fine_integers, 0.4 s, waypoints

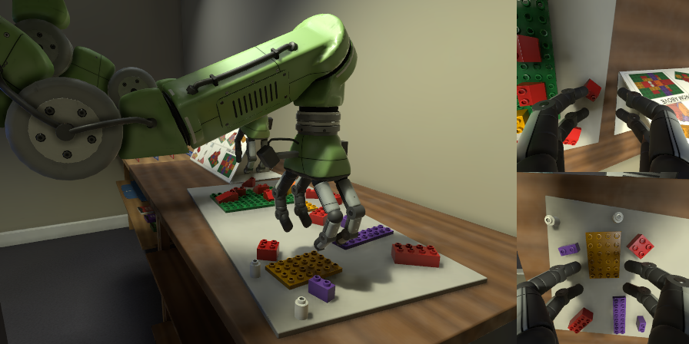R 425 -194 815, 0 0 -100, -14 99 0, 58, tips 18 -37 138, 18 37 138, -18 37 138, -18 -37 138. L 506 285 824, -3 32 -95, -6 95 32, 42, tips 18 29 146, 18 -29 147, -18 -29 146, -18 29 147. Base. Camera 174 -596 1018, 37 90 -23, 93 -38 0
42536,-19402,81549,2193,-31304,-1,5819,1842,-3695,13775,1842,3724,13785,-1842,3700,13807,-1842,-3747,13771,50611,28504,82374,975,-30778,-5055,4169,1802,2853,14640,1842,-2916,14673,-1842,-2908,14643,-1842,2880,14668,0,0,0

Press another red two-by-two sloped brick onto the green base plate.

42541,-19397,81544,2193,-31301,-1,5822,1842,-3703,13772,1842,3718,13794,-1842,3733,13812,-1842,-3780,13777,49562,28751,82573,-6678,-27278,-2852,4184,1801,2861,14638,1842,-2930,14670,-1842,-2919,14640,-1842,2853,14666,8,8,1
